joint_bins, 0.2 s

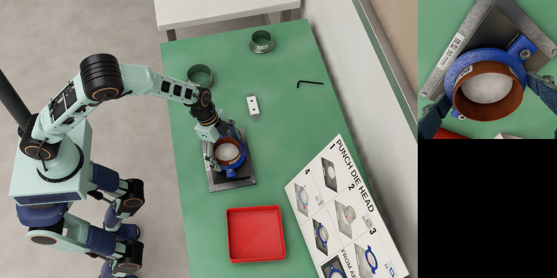R joints 9 38 26 111 -57 32 91, 556 49 50, 27 -15 -95, 53 85 1, 124. Torso joints 340. Base. Camera 561 -768 1446, -4 53 -85, 100 -5 -8

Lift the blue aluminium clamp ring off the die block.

129 127 129 128 130 129 126 203 128 128 128 128
